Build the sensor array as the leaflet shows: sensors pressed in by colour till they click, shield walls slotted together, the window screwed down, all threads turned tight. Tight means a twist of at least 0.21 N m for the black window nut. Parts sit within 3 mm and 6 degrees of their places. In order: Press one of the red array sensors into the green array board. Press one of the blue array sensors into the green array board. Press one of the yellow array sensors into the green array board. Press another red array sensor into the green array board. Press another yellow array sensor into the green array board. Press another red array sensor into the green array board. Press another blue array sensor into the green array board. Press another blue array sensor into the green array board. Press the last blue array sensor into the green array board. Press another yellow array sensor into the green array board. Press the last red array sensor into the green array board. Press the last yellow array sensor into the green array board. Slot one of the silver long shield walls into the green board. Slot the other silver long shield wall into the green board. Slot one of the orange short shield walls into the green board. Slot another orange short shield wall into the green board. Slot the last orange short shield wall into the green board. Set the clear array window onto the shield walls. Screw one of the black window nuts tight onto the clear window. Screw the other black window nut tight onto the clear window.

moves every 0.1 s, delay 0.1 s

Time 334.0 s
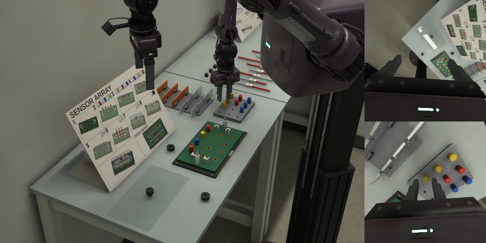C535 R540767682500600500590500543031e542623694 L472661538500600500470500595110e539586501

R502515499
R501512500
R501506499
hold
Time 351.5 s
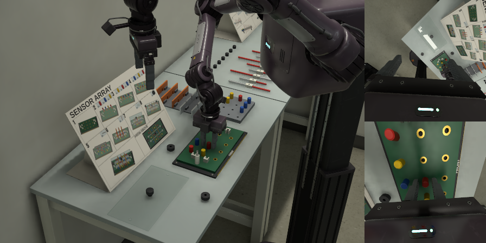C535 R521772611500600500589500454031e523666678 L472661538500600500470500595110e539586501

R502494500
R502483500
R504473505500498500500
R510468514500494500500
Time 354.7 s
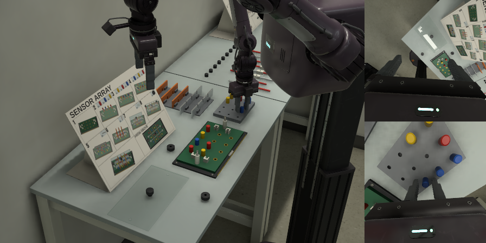C535 R558773673500600500591500542031e540633695 L472661538500600500470500595110e539586501

hold
hold
hold
hold
hold
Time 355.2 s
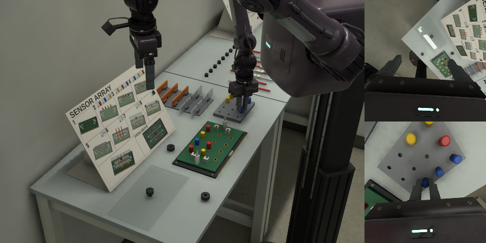C535 R557773673500600500591500542015e540632695 L472661538500600500470500595110e539586501

R502499499
R502494499
R501486499
R501475500
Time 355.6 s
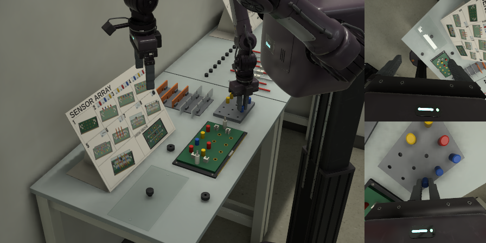C535 R557770673500600500591500542015e541630695 L472661538500600500470500595110e539586501

R501466498
R496462489500505500500
R489465478500511500500
R481479466500517501500
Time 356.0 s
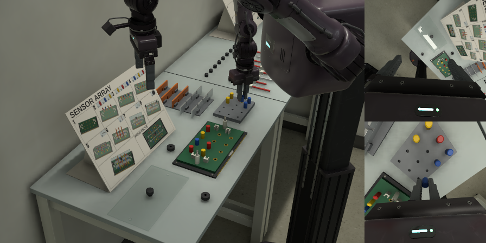C535 R555755668500600500594500534015e544614693 L472661538500600500470500595110e539586501

R476492459500521500500
R474498456500522500500
R474500456500522500500
R475500456500522500500
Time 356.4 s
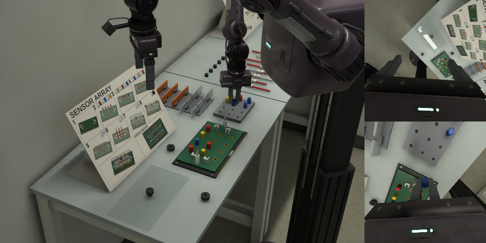C535 R544753650500600500600500502015e543620694 L472661538500600500470500595110e539586501

R475499456500523500500
R476499456500523500500
R476502457500522500500
R478513462501520500500
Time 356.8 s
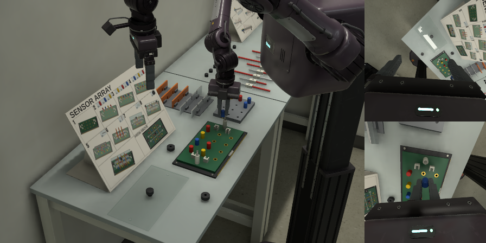C535 R532753631500600500595500469015e536639693 L472661538500600500470500595110e539586501

R482524468501517500500
R490530481500510500500
R498531494
R503523500e496511494
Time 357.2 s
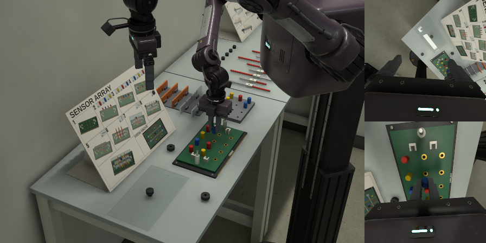C535 R526766622501600501589500454015e529655687 L472661538500600500470500595110e539586501

R503512501
hold
hold
hold
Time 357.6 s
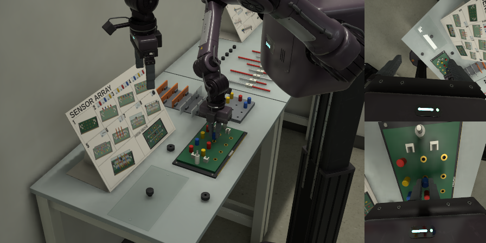C535 R527769622500600500589500454015e528656686 L472661538500600500470500595110e539586501

hold
R502503500
R502506500
R503504500
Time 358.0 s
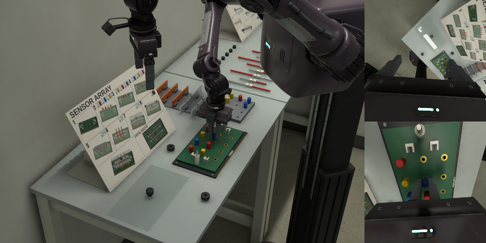C535 R527771622500600500589500454015e528657686 L472661538500600500470500595110e539586501

R503501499
R501500499
R499500499
R500500500
